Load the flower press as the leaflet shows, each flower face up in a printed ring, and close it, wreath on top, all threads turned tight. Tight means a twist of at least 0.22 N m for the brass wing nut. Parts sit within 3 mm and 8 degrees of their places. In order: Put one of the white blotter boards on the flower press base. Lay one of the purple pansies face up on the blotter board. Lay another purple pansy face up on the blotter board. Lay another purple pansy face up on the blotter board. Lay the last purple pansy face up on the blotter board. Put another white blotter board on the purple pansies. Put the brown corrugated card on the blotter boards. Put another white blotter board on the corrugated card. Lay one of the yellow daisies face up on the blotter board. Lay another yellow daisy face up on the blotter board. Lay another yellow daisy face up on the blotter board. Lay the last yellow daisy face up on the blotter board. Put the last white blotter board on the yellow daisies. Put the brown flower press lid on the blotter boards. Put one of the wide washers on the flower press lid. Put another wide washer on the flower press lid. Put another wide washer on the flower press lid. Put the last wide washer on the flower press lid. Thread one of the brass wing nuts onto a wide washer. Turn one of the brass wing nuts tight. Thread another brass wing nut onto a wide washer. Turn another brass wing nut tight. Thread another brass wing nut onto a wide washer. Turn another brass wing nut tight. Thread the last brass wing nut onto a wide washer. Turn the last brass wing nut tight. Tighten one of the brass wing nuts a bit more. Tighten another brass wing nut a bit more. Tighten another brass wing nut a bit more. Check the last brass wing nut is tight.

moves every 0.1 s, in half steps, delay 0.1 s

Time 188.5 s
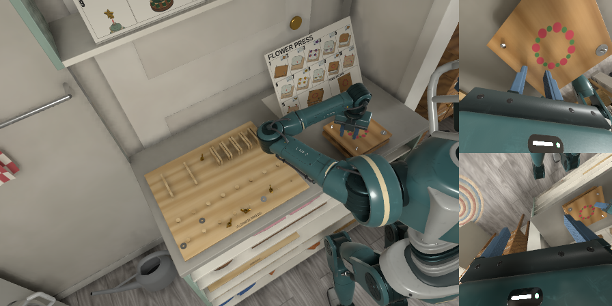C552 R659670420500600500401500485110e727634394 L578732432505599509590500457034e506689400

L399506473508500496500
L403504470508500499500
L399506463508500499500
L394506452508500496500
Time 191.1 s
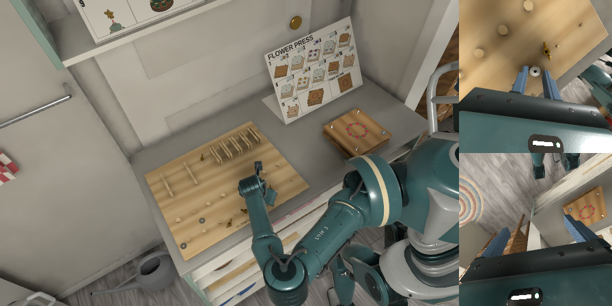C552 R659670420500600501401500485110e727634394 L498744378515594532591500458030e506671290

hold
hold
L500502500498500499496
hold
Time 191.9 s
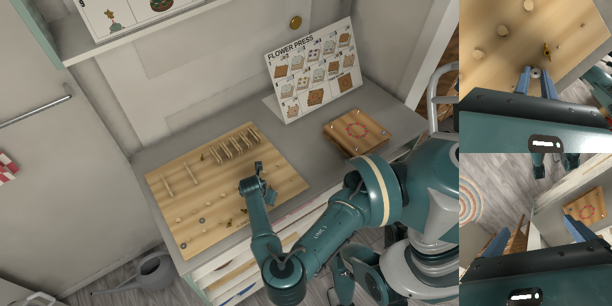C552 R659670420500600501401500485110e727634394 L498745379514594532591500459022e505671291

hold
L500502500498500499496
hold
hold
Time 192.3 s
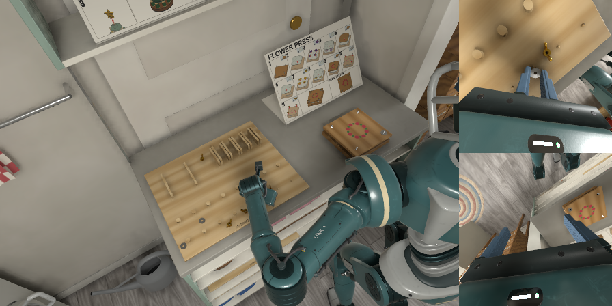C552 R659670420500600501401500485110e727634394 L498745379515594532591500459020e505671291

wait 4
L500486500
L505468503
L522454518
L543454536496500502500e479502522
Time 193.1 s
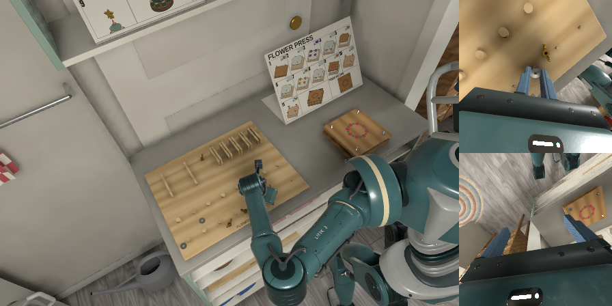C552 R659670420500600501401500485110e727634394 L499742379515594532591500459020e506670291

L567470555493500503500
L580486567492500504500
L587494571490500503500
L588494573490500503500
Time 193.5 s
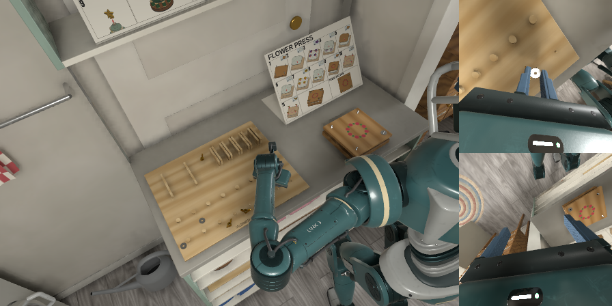C552 R659670420500600501401500485110e727634394 L512735390512595528591500459020e497670301

L588492573492500504500
L588492573493500503500
L588494573492500501500
L588494573490500503500
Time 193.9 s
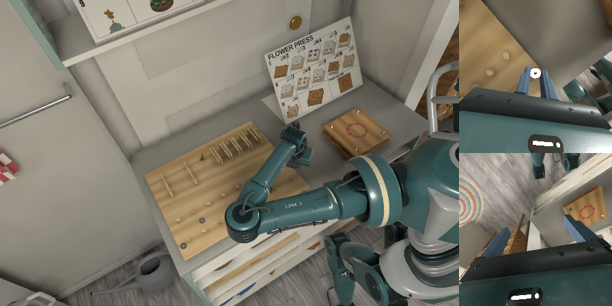C552 R659670420500600501401500485110e727634394 L531733406510597522591500459020e484679332

L590492574492500504500e519538673
L592492575492500504500e538526664
L589492575492502504500e558514654
L590492574492502504500
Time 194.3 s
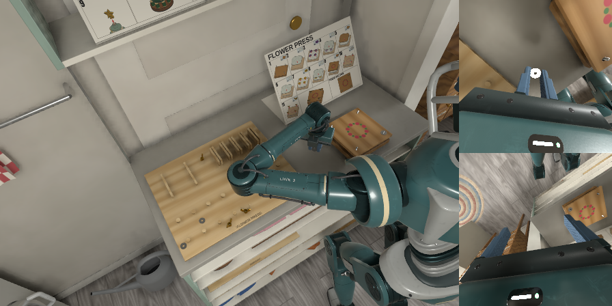C552 R659670420500600501401500485110e727634394 L551732423507599515591500459020e487688370

L590492574493500503500
L590492574493500503500
L590492574492500504500
L590492574492500504500
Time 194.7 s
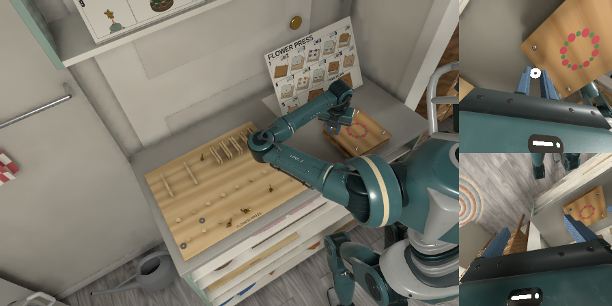C552 R659670420500600501401500485110e727634393 L570730439504600508591499459020e504689398

L590492574493500503500
L585494570493502503500
L572504561496502502500
L555514547499500502500
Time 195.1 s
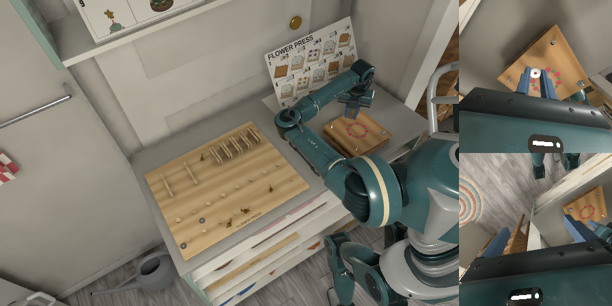C552 R659670420500600501401500485110e727634393 L589728455501600501591500459020e527687415

L530514526500500500500
L509506511
hold
hold
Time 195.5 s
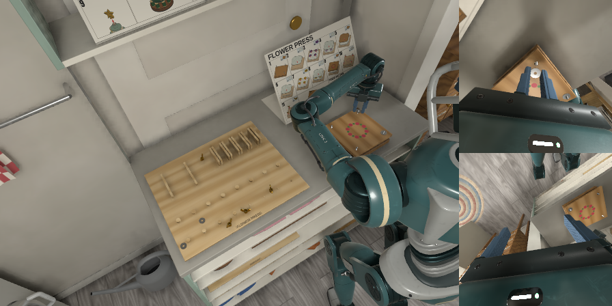C552 R659670420500600501401500485110e727634393 L597730461500600500591500459020e536687419

hold
hold
hold
L505506511
L509512521
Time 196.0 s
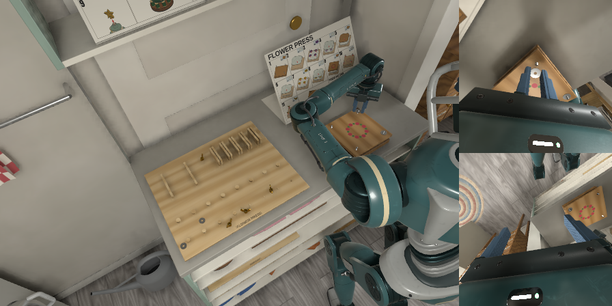C552 R659670420500600501401500485110e727634394 L597731462500600500591500459020e536687418

L508510516
L503504507500500500500
hold
hold
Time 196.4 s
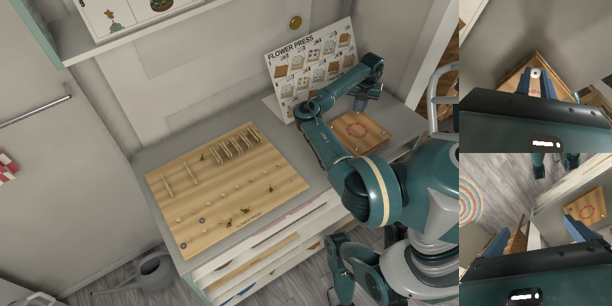C552 R659670420500600501401500485110e727634394 L598732464500600500591500459020e539687419

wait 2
L500502500
L500504500
L500506500
L500506500
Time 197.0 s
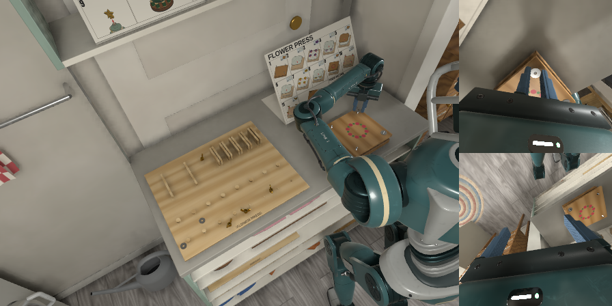C552 R659670420500600501401500485110e727634393 L598733464500600500591500459020e539687419

L500506500
L500510500
L500514500500500500510
L500510500500500500509
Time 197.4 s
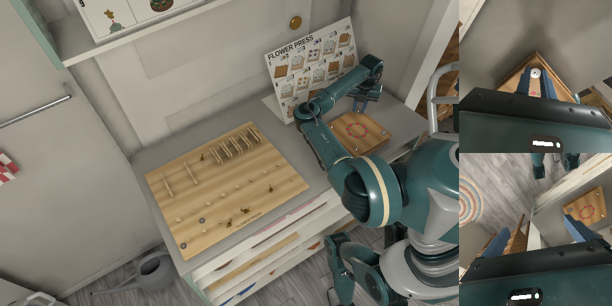C552 R659670420500600501401500485110e727634393 L598735464500600500591500459020e539688419

hold
hold
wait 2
L500482500
L493466495500500500505
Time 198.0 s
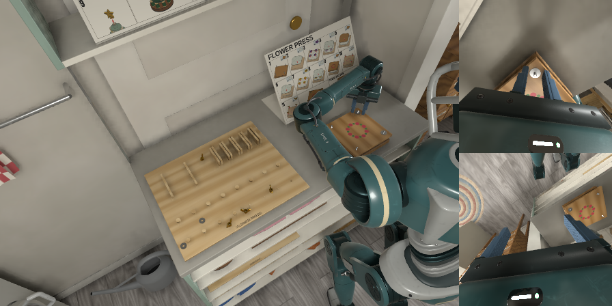C552 R659670420500600501401500485110e727634393 L598735464500600500591500459029e539689419

L458474473
L418494446
L398502433
L399502431
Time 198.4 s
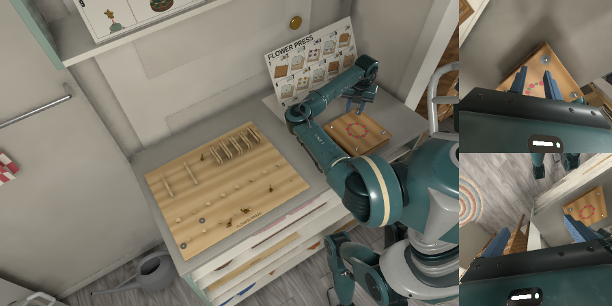C552 R659670420500600500401500485110e727634393 L589731459500600500591500459034e528687415

L397502431
L398504433
L398502433
L398502433
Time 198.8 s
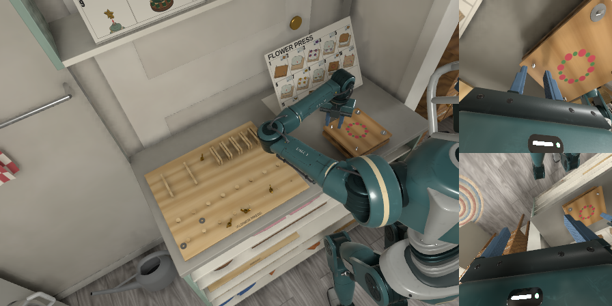C552 R659670420500600500401500485110e727634393 L567731444500600501591500459034e507689401

L399502431
L398502433
L400502434
L400502434
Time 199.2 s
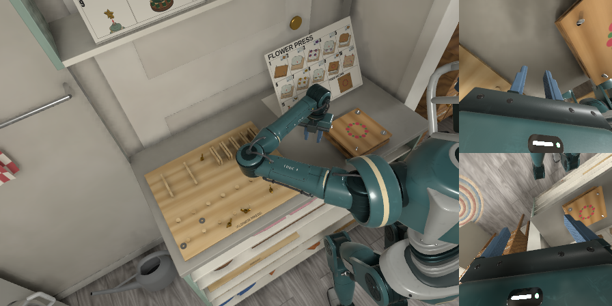C552 R659670420500600500401500485110e727634394 L545731429500600501591500459034e491688378

L400502434
L398502433
L400502434
L402502435
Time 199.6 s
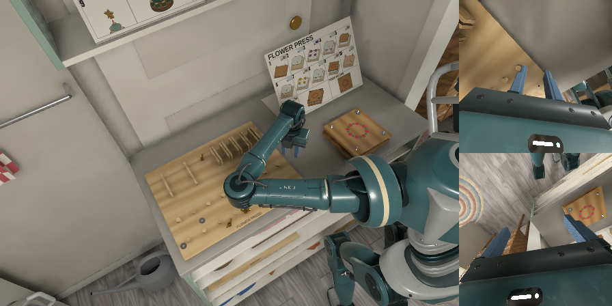C552 R659670420500600500401500485110e727634394 L526732416500600500591500459034e483684351

L402500435
L400500434
L400502434e523478406
L399502435e526484415
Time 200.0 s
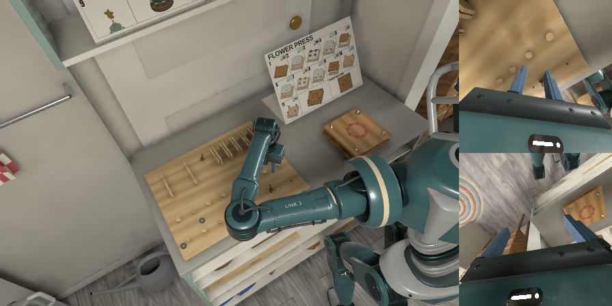C552 R659670420500600500401500485110e727634394 L504732402500600500591500458034e485677326

L399502435502500501500e528484429
L399502435e526486443
L398500433e524492453
L399500435
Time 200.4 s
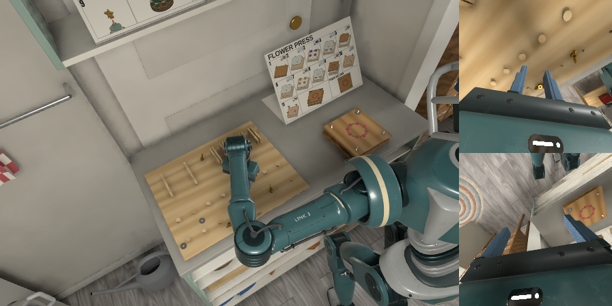C552 R659670420500600500401500485110e727634394 L479732385500600500591500458034e491674311

L398502433
L402502435
L405506440
L413512446e500506500
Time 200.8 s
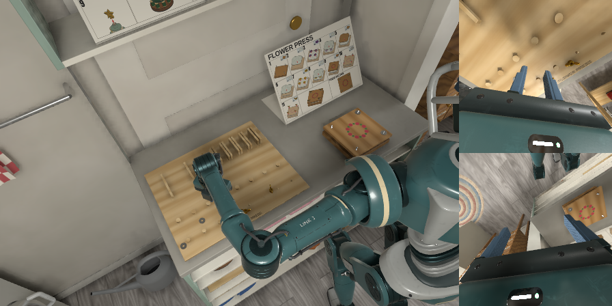C552 R659670420500600501401500485110e727634394 L457732370501600500591499458034e494672305

L444532465e498510503
L474548484e497508505
L492536497
L499514502
